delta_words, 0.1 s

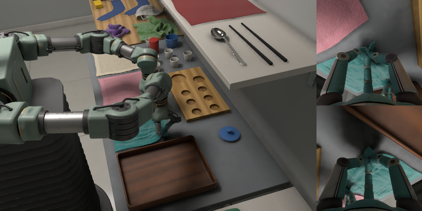R -39 872 864, -1 100 0, -97 -1 -26, 1, tips 0 -11 143, 9 5 142, -5 0 141. L -82 870 1029, 0 100 0, 96 0 27, 0, tips 0 4 143, 11 -8 142, 2 -5 138. Base. Camera 899, -4 65 76, 100 6 0

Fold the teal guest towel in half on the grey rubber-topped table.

R left 11 up 20 near 2 tipaway 0 open 24t500522485i471484475m528486475 L left 11 up 19 near 3 open 25t500475482i471518476m516515482 B500500500
